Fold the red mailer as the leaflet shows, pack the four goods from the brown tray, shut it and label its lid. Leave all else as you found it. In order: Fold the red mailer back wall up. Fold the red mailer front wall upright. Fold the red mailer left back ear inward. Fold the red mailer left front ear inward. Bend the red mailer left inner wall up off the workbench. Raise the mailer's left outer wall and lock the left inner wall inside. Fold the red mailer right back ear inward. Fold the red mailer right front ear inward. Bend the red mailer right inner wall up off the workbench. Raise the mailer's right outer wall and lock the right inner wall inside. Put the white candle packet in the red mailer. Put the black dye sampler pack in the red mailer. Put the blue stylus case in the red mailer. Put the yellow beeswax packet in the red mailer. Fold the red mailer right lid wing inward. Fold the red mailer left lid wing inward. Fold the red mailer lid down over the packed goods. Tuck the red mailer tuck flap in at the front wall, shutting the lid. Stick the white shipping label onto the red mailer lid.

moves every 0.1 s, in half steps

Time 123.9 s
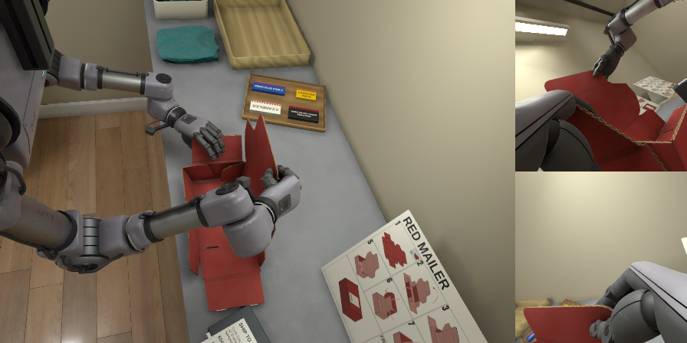C553 R532671384483550585596490526000t515541624i521554625m505551625r489548622l472546609e439674334 L493717427560564452451577541053t515487624i524419626m505419625r486419622l465419609e382670452

R498510502 Lm500494500r500499501l495475491
R500510502 Lr500501501l495477491
R498512502 Li500498500r500503500l496480492
R498512502 L503498494500504496500l496480491
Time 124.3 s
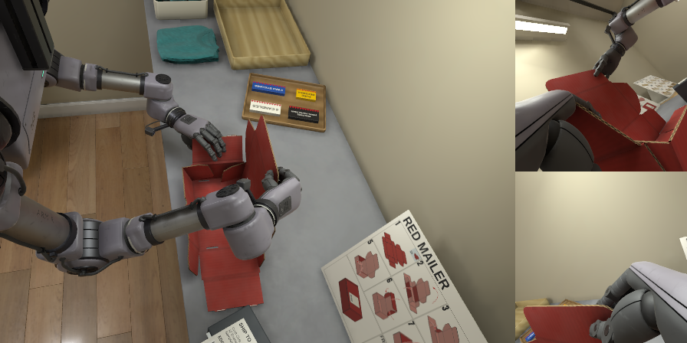C553 R532672383483550585596490526000t515541624i521554625m505551625r489548622l472546609e439674332 L492717426560564452450577541067t515494625i524412626m505412625r485410622l464415610e382670452

R498512502 L501496494r501506501
L494490497497506494500
R496514502 L486482499495508492500l496480491
L478472502493508491500i500501500r501506501l496480490
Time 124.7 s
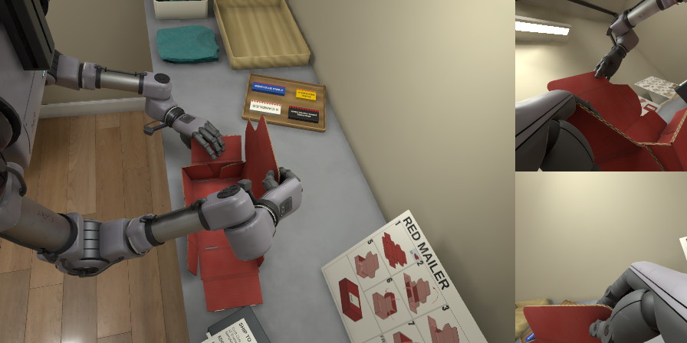C553 R533672383483550585596489525000t515541624i521554625m505551625r489548621l472546609e439674332 L491716427560563451451577540068t515495624i524411626m505412625r485411622l464415610e380669453

L478464504493508491500
L485460507493512491500r501506500
L495456510495516488500i500501500l495477489
Rt502534482i498477488r500496498 L501454512495522488500
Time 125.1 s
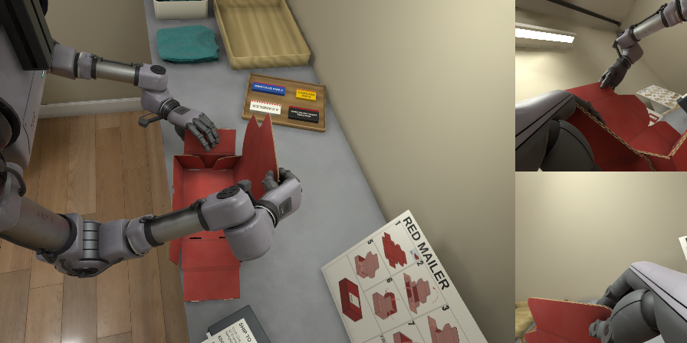C553 R532672383483550585596490525000t516541624i521554626m505550625r489546621l472546609e439674332 L487709429560560447454580538068t515495624i524411625m505412625r486412622l465418611e377665460

L501454512495524488500l494474488
L501458514495524488500i500501500l494473488
Rr500499500 L498460518497524488500
L492470529501516492500l494471487
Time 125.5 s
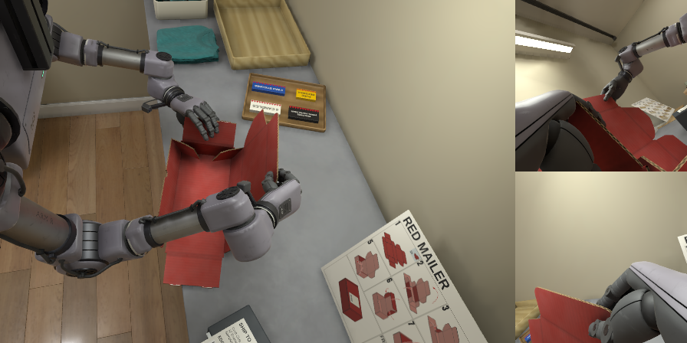C553 R532673382483550585596490525000t516541624i521555626m505549625r490544620l472546609e439675332 L487702433554557439460582542068t515495624i524412625m505412625r485411622l463413610e380661468

R498504504500498500500 L486486545506506497500i500501500l495477487
L479498554508498505500r500498500l501505503
L479498554511492509500r500496500l503514507
R500500502 L479498554511492509500i500499500r500496500l503515507
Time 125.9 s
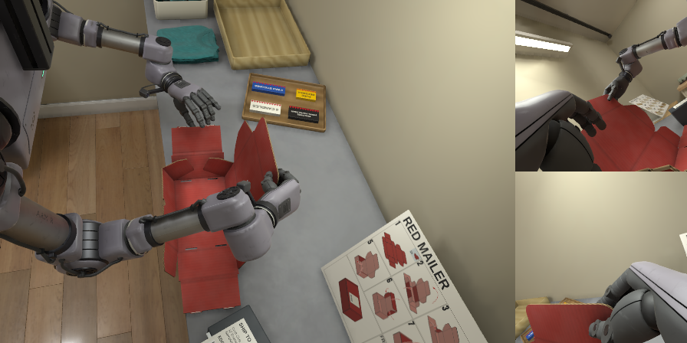C553 R532674383482550585596491526000t516541624i521554626m505549625r489546621l472546609e439674332 L483700442553562442459579546068t515495624i524413625m505412625r486415622l461399604e378652479

L479500554511492509500l502509504
L483502554507496505500r500499500
L485506556504502504500
L491520553502510500500
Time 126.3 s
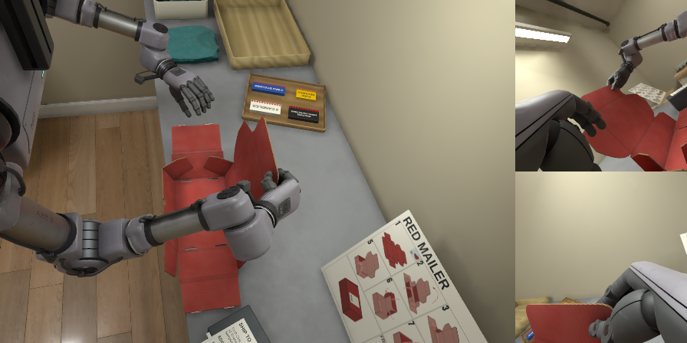C553 R532674383482550585596491526000t516541624i521554626m505549625r489546621l472546609e439674332 L479701454551568448452573549068t515495624i524412625m505412625r486412622l463412609e378643488

L494534547498520498500
Rt501535482i498476488 L498544540496526498500
L499546534496528498500
L500530520498520498500
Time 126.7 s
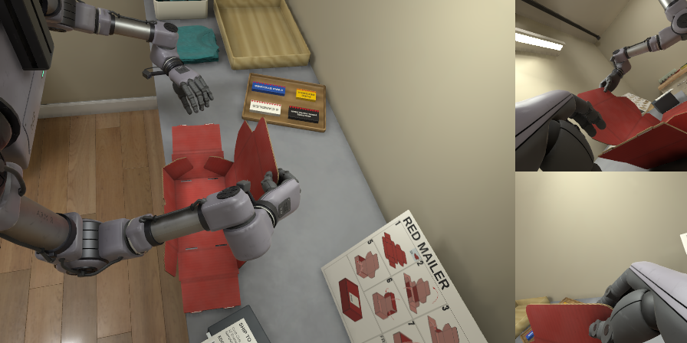C553 R532674383482550585596490526000t515541624i521554626m505549625r489546621l472546609e439674332 L477709465543566439463575555068t515495624i524412625m505412625r486412622l463412609e389652484

L500512504
hold
hold
hold
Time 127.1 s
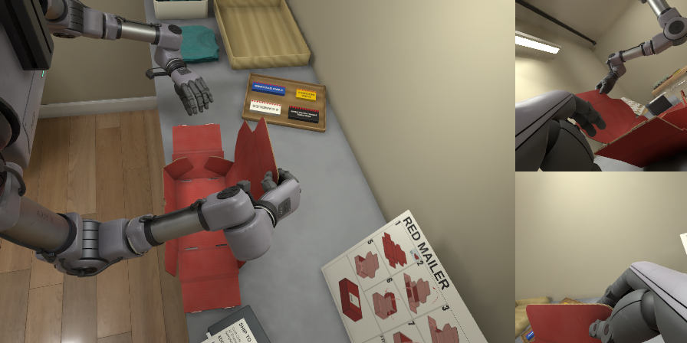C553 R532674383482550585596490526000t515541624i521554626m505549625r489546621l472546609e439674332 L477711465541566437465575556068t515495624i524412625m505412625r486412622l463412609e392653483

hold
L502500500
L504498500
hold
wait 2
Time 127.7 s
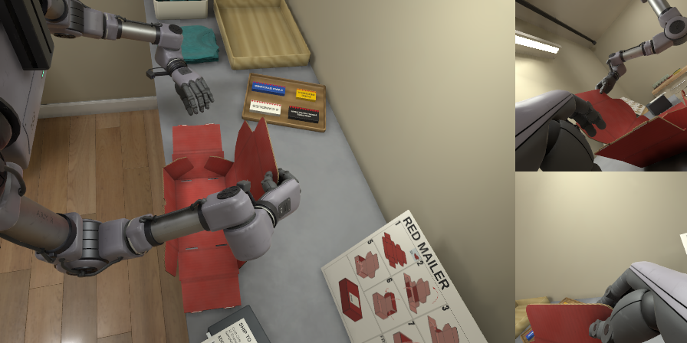C553 R532674383482550585596490526000t515541624i521554626m505549625r489546621l472546609e439674332 L478710465541566437465575556068t515495624i524412625m505412625r486412622l463412609e392653483

R516500503 L502504504500502500500t500498500i500503500m500503500r500502500l501503500
R531500505 L505510506500504500500t500495500i500505500m500505500r500504500l501505500
R539498507t500535481i498475487m500488493 L508512505500504500500i500505500m500505500r500504500
R537498509 L507512505500504500500t500496500i500505500m500505500r500505500l501504500
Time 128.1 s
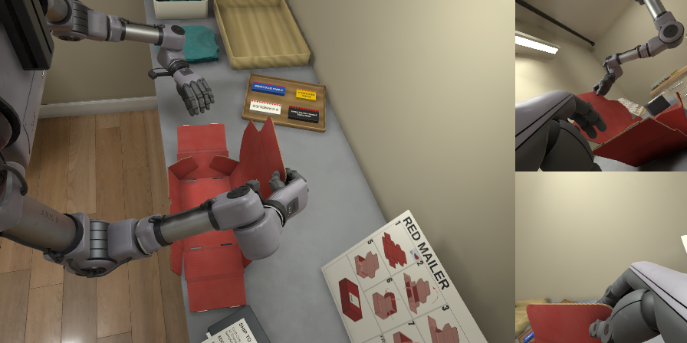C553 R537674384482550585596491526000t515541624i521555626m505550625r489546621l472546609e444673332 L479712466539566436466575557060t515491624i524416625m505416625r486416622l464417609e395655482

R537500509 L507514507500504500500t500496500
R535500507 L509516507500504500500t500495500i500503500m500501500
R533500505 L511520509500506500500t501484498i499508499m500504499
R529500506 L513524511502508502500t500499500i500501500m500501500
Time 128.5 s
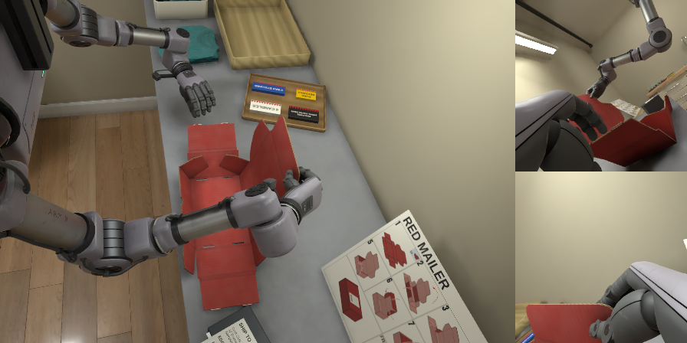C553 R545674386482550585596491526000t515541624i521555626m505550625r489546621l472546609e451671332 L480715468537566435469575558048t515484624i523421625m505420625r486419622l465419610e403657480

R516506505 L511516507500506502500
R506512501 L504506502500504500500
R498512500 L498502500
Li500499500
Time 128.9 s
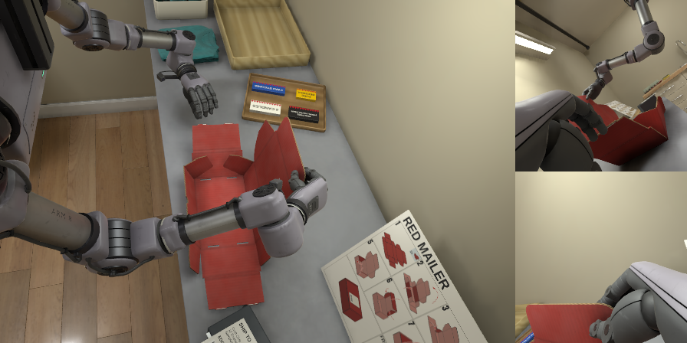C553 R548675386482550585596490526000t515541624i521555626m505550625r489546621l472546609e453671332 L482718469535566434470575559051t515486624i523420625m505420625r486419622l465419610e409658479

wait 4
L498500500
hold
hold
R496508500 L499522494498498500500
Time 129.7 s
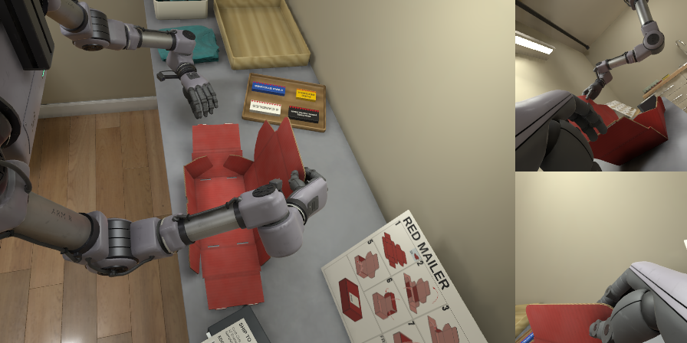C553 R547675386482550585596490526000t515541624i521555626m505550625r489546621l472546609e453671332 L482718469535566434470575559051t515486624i524420625m505420625r486419622l465419610e408658479

R496510500 L501540486496498498500
R496512498 L504540474496500498500
R496514498 L505530467498500498500
R492512499500500500500t500534482i498474486r500499500 L505518463
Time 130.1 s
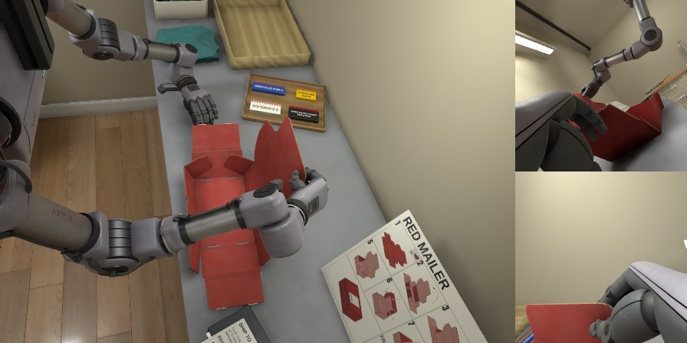C553 R548675386483550585596490526000t515541624i521555626m505550625r489546621l472546609e453671331 L483726463536564432471577557051t515486624i524420625m505420625r486419622l465419610e415661474

L505502463500500500500
R488512497500500500500 L501490466
R486510497500500498500 L501484470
R486510497 L502478472
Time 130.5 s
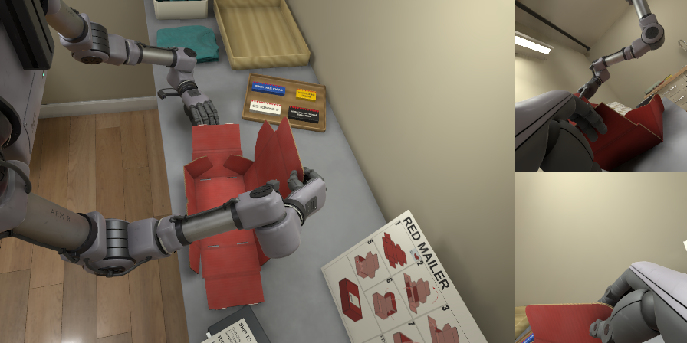C553 R547675386484549585596488525000t515541624i521555626m505550625r489547622l472546609e452671331 L484723456536564432471577557051t515486624i524420625m505420625r486419622l465419610e409663472

R484510497500498498500 L503474470
R482510498500498496500 L503476470
R478510496499500494500 L501480468
R473508494501500492500 L501482466500500500500
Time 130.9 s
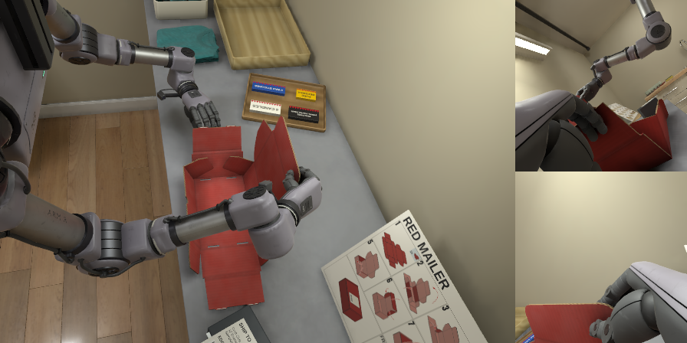C553 R544674386486550586595483525000t515541624i521555626m505550625r489547622l472546609e449672331 L485718449536564432471577557051t515486624i524420625m505420625r486419622l465419610e402664471

R469508495501500492500t500533482r500497498 L503484466502500502500m500499500
R469508495501500492500 L503486464502498502500
R469508495501500492500 L503486464504496502500
R469510493501498492500 L499490462504494504500
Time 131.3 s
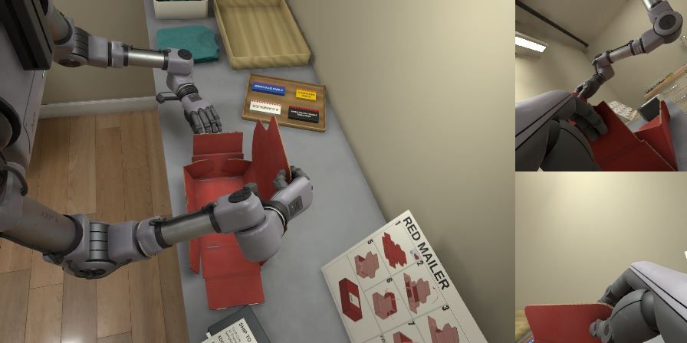C553 R539673385489549586594477525000t515541624i521555626m505550625r489547622l472546609e442674331 L486715442536566434469575559052t515486624i523420625m505419625r486419622l465419610e396665469

R469510495501498492500 L499490462504492504500
R467510495499500492500 L499490460504490504500
R467510493499500492500 L497490460506488503500
R469512495501498490500 L493492462504484502500
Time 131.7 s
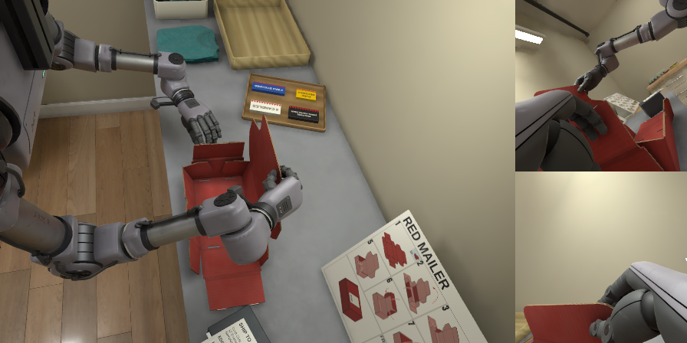C553 R533672384493549587592469525000t515542624i521555626m505551625r489547622l472546609e436675330 L486713433539570441462571559052t515486624i523420625m505419625r486419622l465419610e388666465

R471512494501498492500 L493492462504482502500
R480512496500500496500 L494496476502488502500
L497498492i500499500
hold
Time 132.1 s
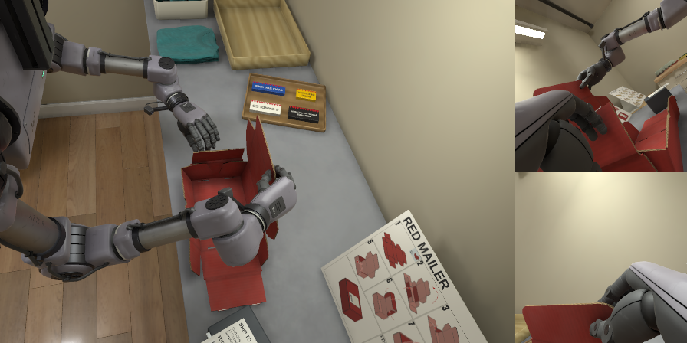C553 R531672383495549587590465524000t515542624i521555626m505551625r489547622l472546609e432676330 L485712429543571445457570557052t515486624i523420625m505419625r486419622l465419610e382666462

hold
R494512499497500512500 Li500499500
R494512499494500523500
R494512499492500527500
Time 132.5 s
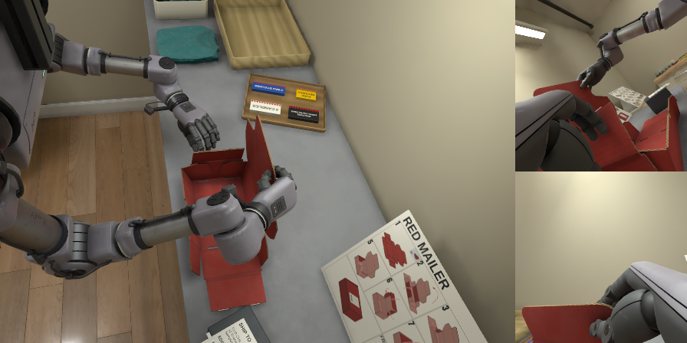C553 R531672383491550586593474525000t515541624i521554626m505551625r489548622l472546609e433675331 L486712429543571445457570557052t515486624i523420625m505419625r486419622l465419610e382666462

R494512499492498529500 Li500499500
R494512499492498529500
R494512499494500527500
R494512499496500518500
